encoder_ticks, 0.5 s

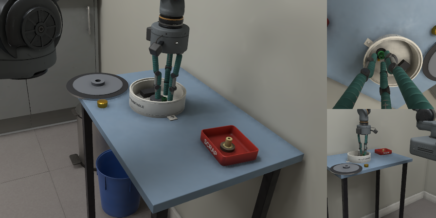R joints 12 -39 50 86 -13 52 -68, 600 159 54, 0 0 -100, -99 17 0, 26. Torso joints 757. Camera 161 -579 477, 45 75 -48, 88 -48 7
2188,1608,2618,3021,1896,2636,1276,26,757

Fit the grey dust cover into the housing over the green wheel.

2139,1592,2529,3032,1867,2730,1313,58,757
